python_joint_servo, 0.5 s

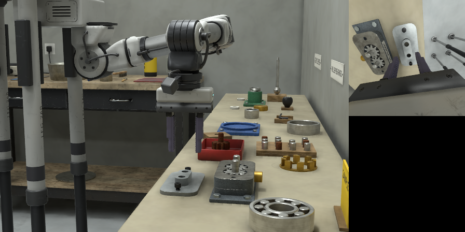R joints 1 102 91 99 78 87 -11, 570 -399 944, 0 0 -100, -100 -3 0, 44. Torso joints 619. Base. Camera 738 -1409 1167, -18 97 -16, 98 18 0
arm.servo_j([0.009, 1.787, 1.585, 1.721, 1.359, 1.525, -0.188])
arm.gripper.move(0.044)
torso.move(0.619)
base.move(0.000, 0.000, 0.000)

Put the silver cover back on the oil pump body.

arm.servo_j([0.010, 1.755, 1.618, 1.739, 1.395, 1.491, -0.169])
